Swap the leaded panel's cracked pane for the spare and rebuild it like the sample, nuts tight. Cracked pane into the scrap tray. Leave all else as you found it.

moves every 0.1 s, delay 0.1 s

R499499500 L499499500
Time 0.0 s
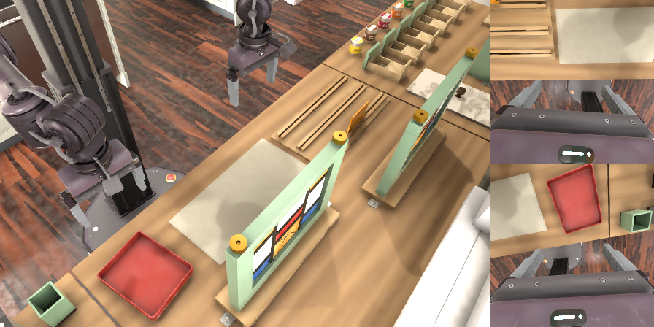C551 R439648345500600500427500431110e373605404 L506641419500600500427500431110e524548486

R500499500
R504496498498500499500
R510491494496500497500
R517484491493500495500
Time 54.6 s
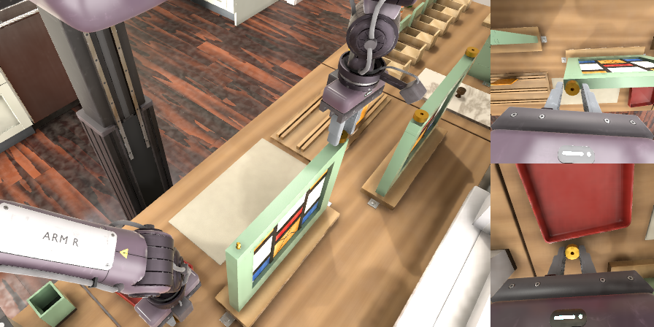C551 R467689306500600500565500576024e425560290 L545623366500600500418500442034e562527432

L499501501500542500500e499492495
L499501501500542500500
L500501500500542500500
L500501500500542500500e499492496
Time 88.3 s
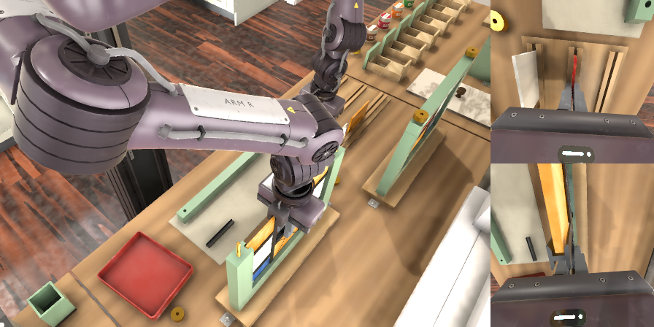C551 R521660337500600500575500434008e465551307 L550684428500600500424500565003e554551469

hold
hold
hold
L499500500500500500525
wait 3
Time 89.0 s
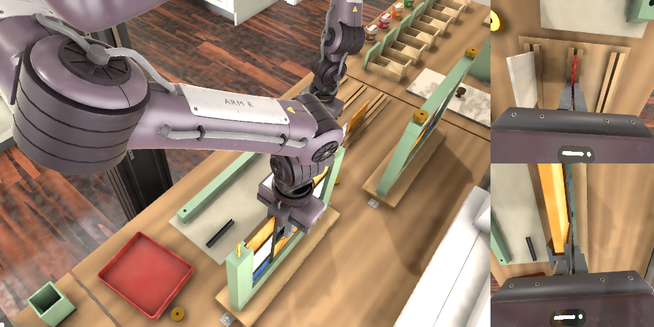C551 R521660337500600500575500434008e466551307 L550685428500600500424500565003e554551469

hold
hold
L499498500
R498493500 L499488500
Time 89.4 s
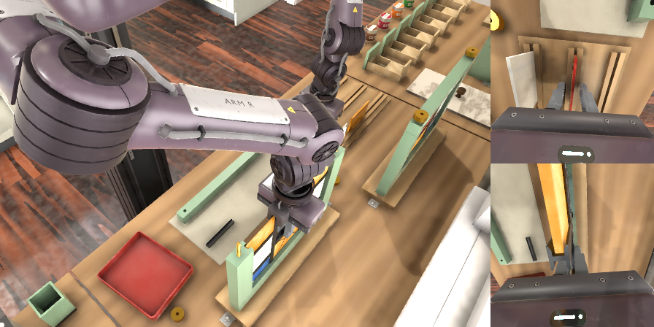C551 R521660337500600500575500434008e466551307 L550685428500600500424500565028e554552469

R498485500 L499474500
R499474500e499484494 L502467501
R498464501e500478493 L507467503
R498459500 L517475507
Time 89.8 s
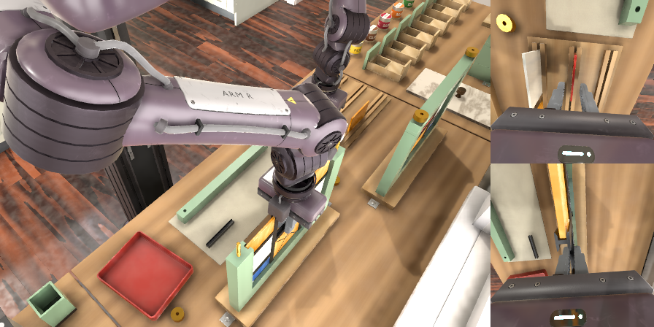C551 R521652337500600500575500434008e465544304 L551674429500600500424500565028e553544477

R498458500 L528484510
R499459500 L536491512
R499459500 L541496514
R493465503e498477496 L541499515
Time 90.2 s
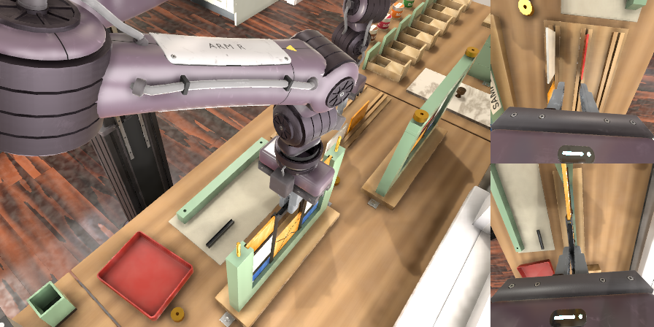C551 R521634337500600500575500434008e463535301 L565668433499600500424500565028e551541480

R483474506e494480494 L540499514
R473493511e492495493 L531498511
R467513514e492509494 L519498507
R464529516500499500500e492518495 L509499503
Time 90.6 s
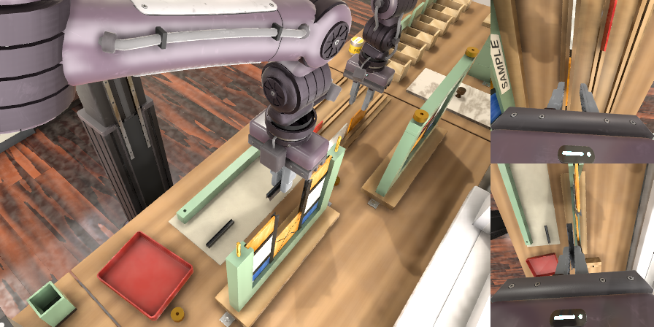C551 R513627341500600500575500434008e459532297 L581668439499600500424500565028e552541478

R465537515e494521497 L503499501
R466541515
R468542515
R469543514
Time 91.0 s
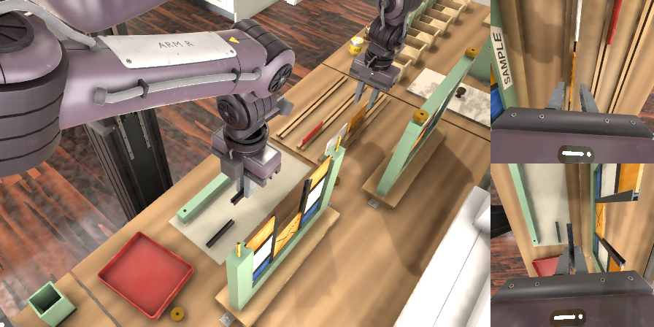C551 R498643348500600500576500435008e456543297 L583668439500600500424500565028e553541478

R469543513
R470544512
R471545512e496527508
R474546512e497526510
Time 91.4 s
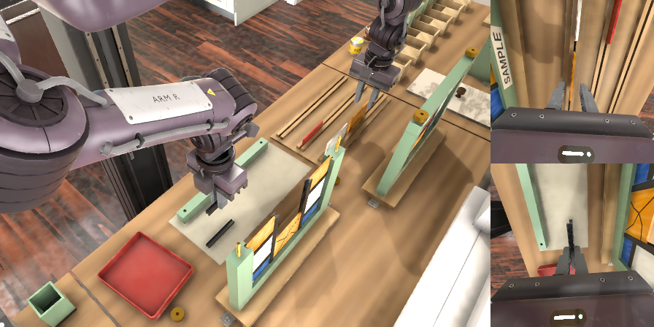C551 R485664354500600500576500435008e454556299 L583668440500600500424500565028e553541478

R479547509e496528512
R487543506e494528512
R495536502e491526511
R498525500e491520508
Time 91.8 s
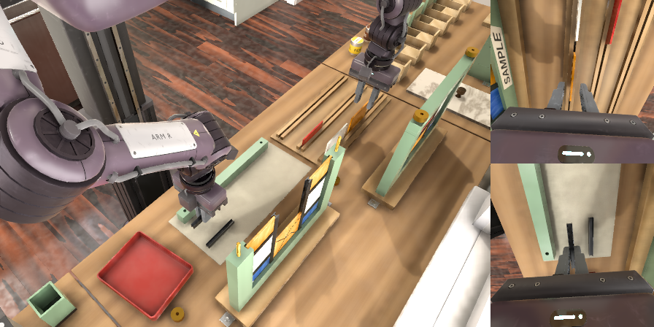C551 R478684357500600500576500435008e451568305 L583668440500600500424500565028e553541478

R499515500e493513505
R499507500e496507503
R499502499
hold
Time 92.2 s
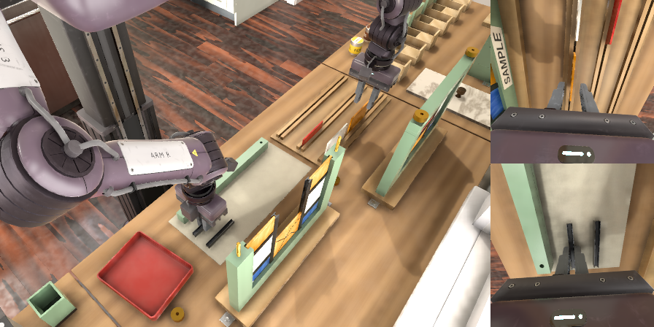C551 R478690357500600500576500435008e449572306 L583668439500600500424500565028e553541478

hold
R499499500500500500520
hold
hold
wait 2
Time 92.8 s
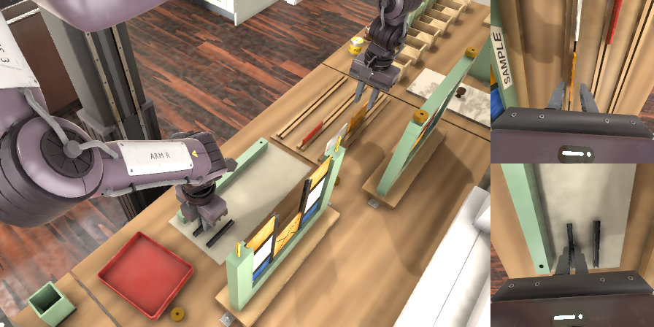C551 R478690357500600500576500435008e449572306 L583668439500600500424500565028e553541478

hold
hold
R498497500 L499502500
R498492500 L499505500
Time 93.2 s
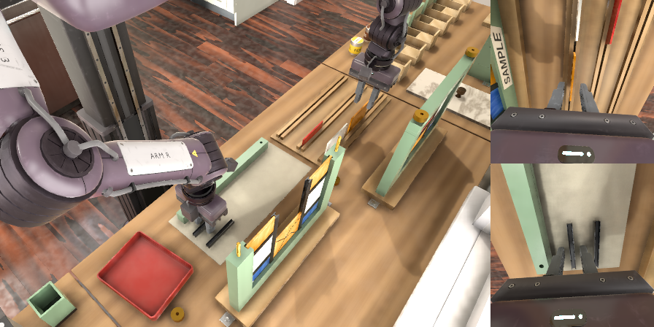C551 R478690357500600500576500435028e449572306 L583668439500600500424500565028e553541478

R499482500 L498511500
R499473500 L498517500
R504463498 L499515500e506508485
R511454494e505476487 L499510500500501499500e504505489
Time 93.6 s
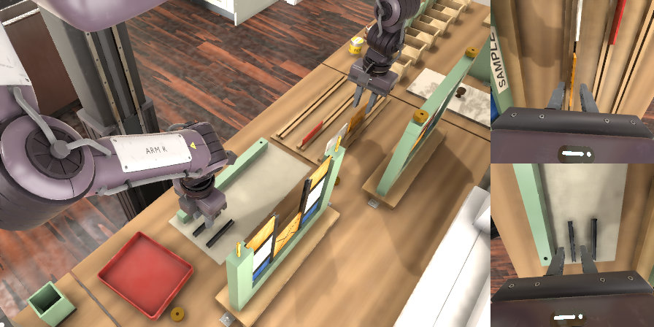C551 R478680357500600500576500435028e448566301 L582675440499600500424499565028e554544473

R518451491e507474489 L500505499
R522453489e508473491
R525454488e510473494
R527455487e510473495
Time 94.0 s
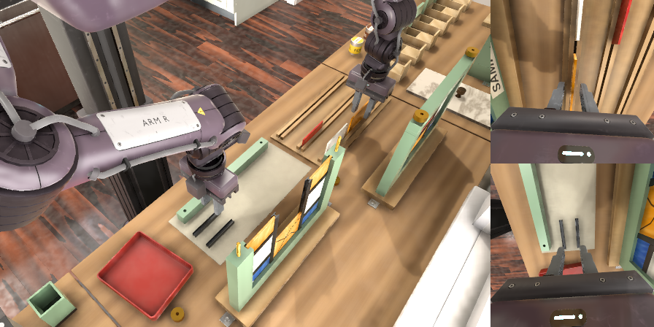C551 R487659353500600500576500435028e451554297 L583677439500600500425500566028e555545472

R528456487
R528456487e511471498
R529457486e514465501
R531459485e514463503
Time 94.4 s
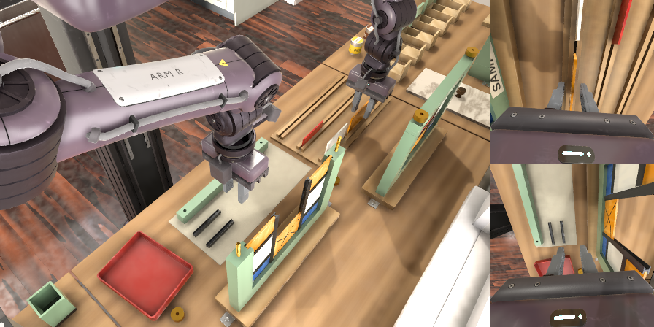C551 R500639347500600500576500435028e455541296 L583677439500600500425500566028e555545472

R533465485e515463507
R534473484e514476509 L498499500
R530489485e512495510
R523507488
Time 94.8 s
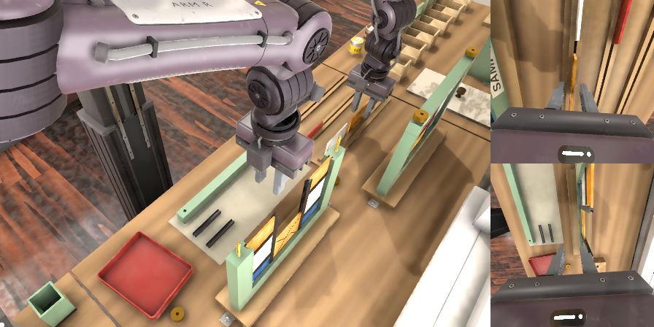C551 R515626340500600500576500435028e461531299 L583677440500600500425500566028e555545472

R514525493
R504538497500501499500
R498544499
R498545500
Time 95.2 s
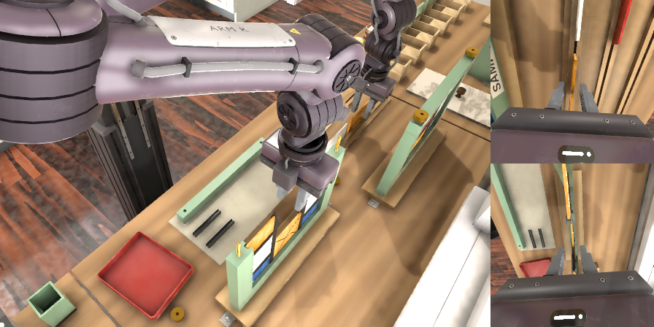C551 R521639337500600500575501434028e464539302 L583677439500600500425500566028e555545472

R498545500
R498544500e508523514
R498537501
R499527500
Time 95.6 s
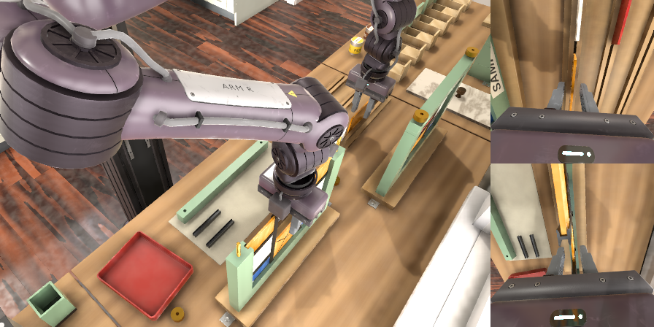C551 R521659337500600500575500434028e466550307 L583677439500600500425500566028e554545473

R498515500
R497505500
hold
hold
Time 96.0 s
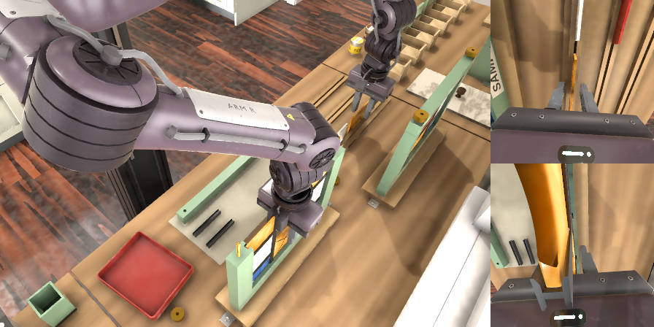C551 R521664337500600500575500434028e466552309 L583677439500600500425500566028e554545473

R499499500500500500472 L499499500500500500472
hold
hold
hold
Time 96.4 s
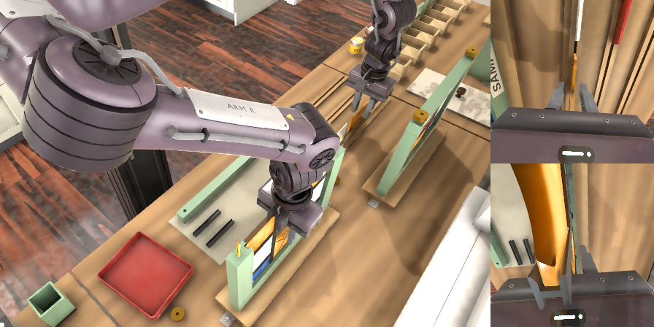C551 R521664337500600500576500434028e466552309 L583677439500600500425500566028e555545473

hold
hold
hold
hold
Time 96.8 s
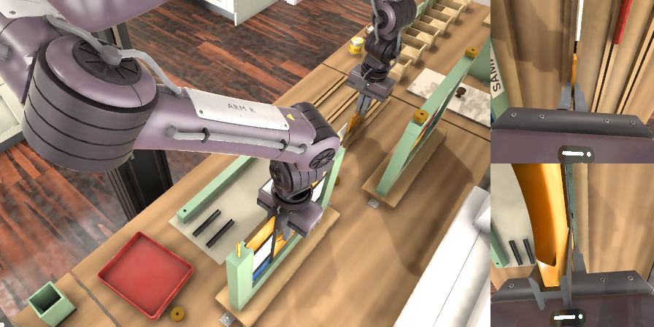C551 R521664337500600500576500434003e466552309 L583677439500600500425500566003e555545473

hold
R499492500 L498490500
R499481500 L498479500500499500500
R498467500 L497465499
R498457500 L496453497
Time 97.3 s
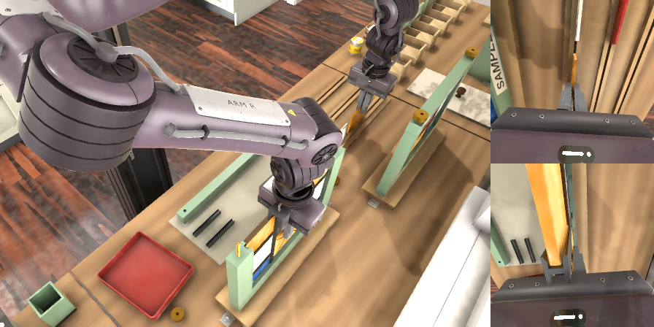C551 R521659337500600500576500434003e465548306 L583671439500600500424500565003e553540478

R498452500 L490452487
R498452500e498472492 L482459474
R499452499 L478465465
R499452499e500471496 L477469462
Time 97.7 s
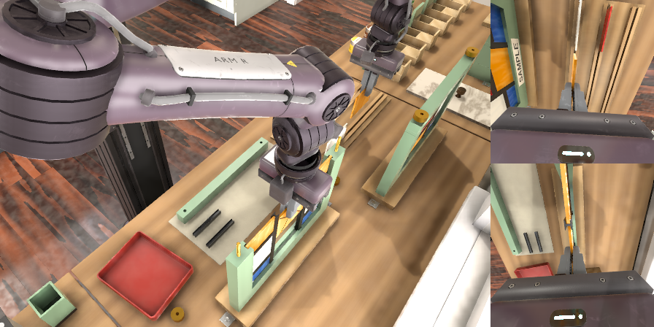C551 R521638338500600500576500434003e463536301 L578651431500600500424501565003e550535483

R499453500e501462500 L476471460
R498453500500499500500e500456502 L475472460
R490460499498494498500e493465498 L474472461
R480471497497487496500e483474491 L474472461
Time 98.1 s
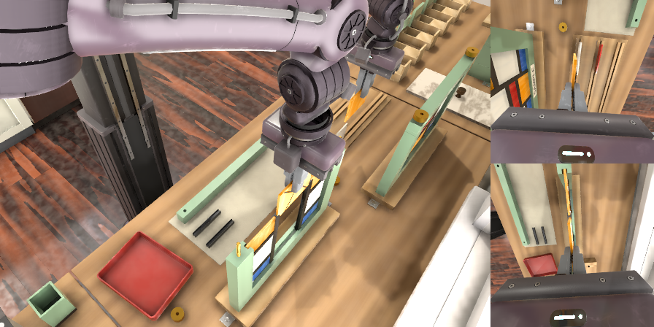C551 R521617337501600499577499436003e461519300 L567639414500600500424500565003e554533476

R472485495497480494500e475484485 L474471460
R467498494496477493500e471493482 L474471460
R465507495496475492500e468506480 L474472460e512491462
R465513496497474491500 L474473460e511484459
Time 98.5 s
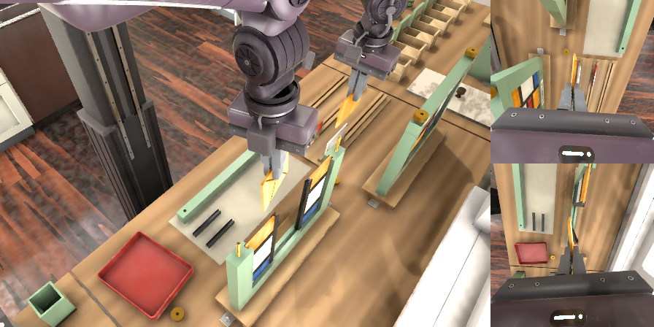C551 R508613335511599495592488463003e448516292 L557626396500600500424500565003e560530463

R465517496498475491500 L475473460e508475454
R465521497499475491500 L474472460e504467452
R466525498500476492500 L474473461e499468451
R467527499501477492500e444524488 L474474460e494471451
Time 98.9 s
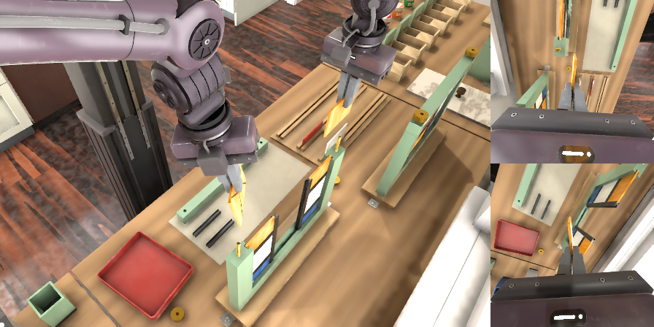C551 R493621333526597500597474501003e428521284 L546614378500600500424500565003e562518442

R469530499502477492500e435535493 L473479458e492480452
R470532499502478492500e432538501 L472486457e488483451
R470533498502478492500e439530508 L472495456e485489449
R470533498502478492500e450520511 L473503457e483499449
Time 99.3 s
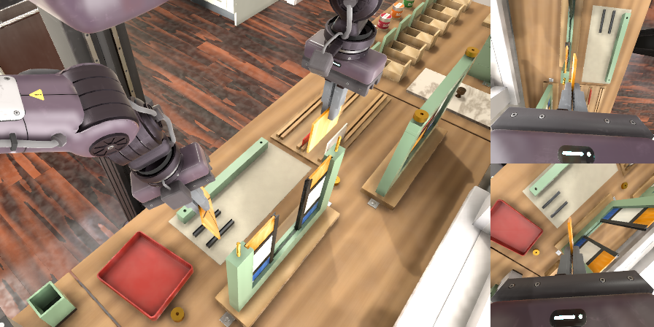C551 R480635333535593513587463531003e399536284 L534607359500600500424500565003e556509420

R470533500503479493500e462516512 L475512460e483509453
R471533501504479493500e475512510 L479518466e483514459
R471533501504478494500e486511507 L486521477
R471533501504479494500e495511504 L493520490
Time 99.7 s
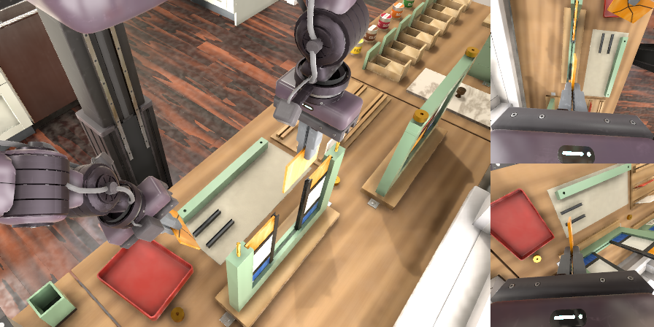C551 R466651332537588530569452554003e387542288 L523613342500600501424500565003e550514403

R473535501505481495500 L498513499
R476537502505483496500 L500504502
R482532501503487497500
R490524501501493499500
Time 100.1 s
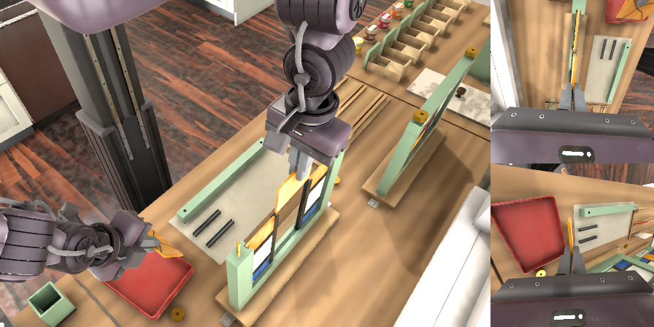C551 R455667332533582547548443567003e391548288 L523618340500600500424500565003e549516402

R496513501
R499504501
hold
hold
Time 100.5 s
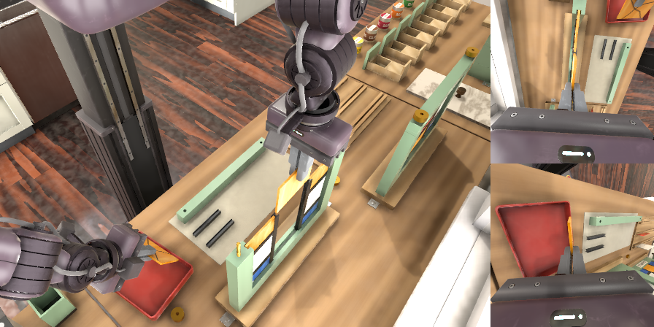C551 R453672332531582548545442568003e393550288 L523618340500600500424500565003e549516402

hold
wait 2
R501499502 L501500503
R501499503
hold
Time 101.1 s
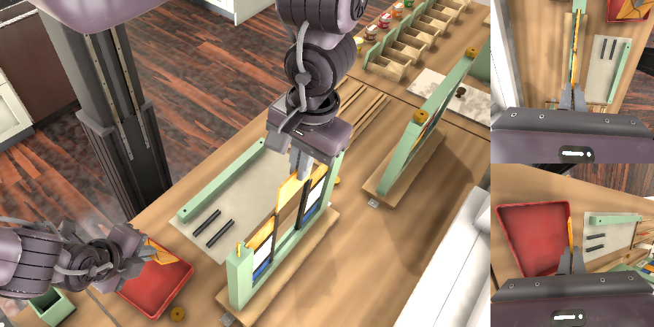C551 R454672332531582548545443568003e393550288 L523618340500600500424500565003e549516402

hold
hold
R500504501 L499501502
R500509501500499499500 L499503502500501500500
R500512501 L500504501
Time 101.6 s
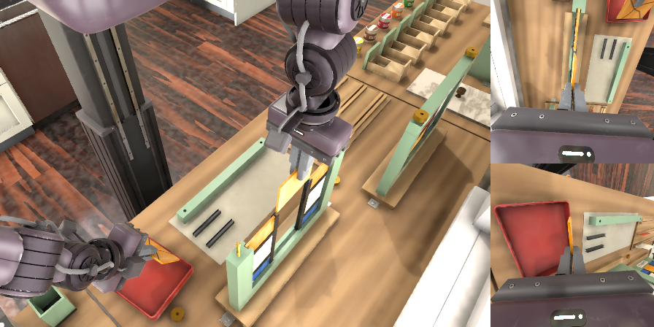C551 R454674332531582548545442568003e394552288 L523619340500600500424500565003e549517402

R500512501 L500505501
R499511501 L500506502
R500508501 L500505502
R500504502 L500502502
